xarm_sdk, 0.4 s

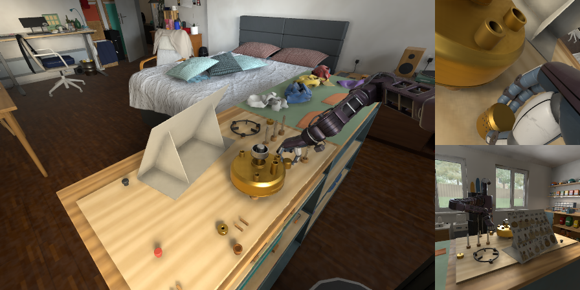R 414 -297 55, 0 0 -100, 97 -26 0, 28, tips 13 19 104, 20 60 105, 5 59 105, -8 34 52, -17 33 48. Base. Camera 518 374 573, 20 -79 -58, -97 -24 -1
arm.set_servo_cartesian([413.6, -297.3, 55.4, 179.9, -0.1, 75.0])
arm.set_gripper_position(297)
arm.move_thumb(13.1, 18.6, 104.2)
arm.move_index(19.8, 59.6, 105.5)
arm.move_middle(4.8, 59.2, 105.2)
arm.move_ring(-7.9, 33.9, 52.4)
arm.move_little(-17.4, 32.9, 47.6)
base.move(0.0, 0.0, 0.0)

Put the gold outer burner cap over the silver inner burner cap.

arm.set_servo_cartesian([439.3, -273.7, 153.5, 179.7, 0.3, 86.1])
arm.set_gripper_position(144)
arm.move_thumb(13.9, 31.4, 101.1)
arm.move_index(18.8, 50.7, 103.3)
arm.move_middle(5.3, 51.3, 103.1)
arm.move_ring(-8.8, 33.9, 49.6)
arm.move_little(-17.1, 32.9, 44.8)
